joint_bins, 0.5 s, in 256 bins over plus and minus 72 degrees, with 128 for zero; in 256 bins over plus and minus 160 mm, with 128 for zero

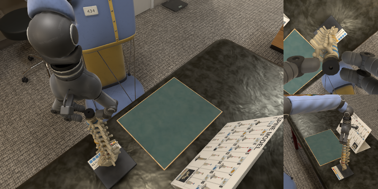R joints 148 20 -147 99 -53 48 -85, 776 -212 1090, -1 0 -100, -47 -88 0, 32, tips 0 -28 159, 15 26 160, -15 26 160. Torso joints 521. Base. Camera 1097 -185 1551, -56 23 -79, 41 91 -3

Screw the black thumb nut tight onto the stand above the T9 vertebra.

128 128 128 128 128 128 35 53 128 128 128 128 128 128 128 128 128 129 128 128 128
